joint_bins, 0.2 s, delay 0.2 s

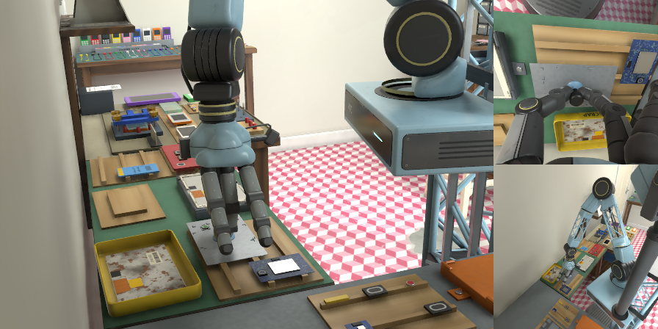R joints 17 32 43 140 -52 22 -33, 436 171 41, -1 8 -100, -25 97 8, 6, tips 0 -17 173, 30 126 155, 0 13 177, -30 125 157. Torso joints 478. Base. Camera 428 1025 442, -4 -94 -33, -100 5 -4

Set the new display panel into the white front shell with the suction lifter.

136 125 136 128 135 132 121 0 128 128 128 128 128 128 128 128 128 128 128 128 128 128 128 128
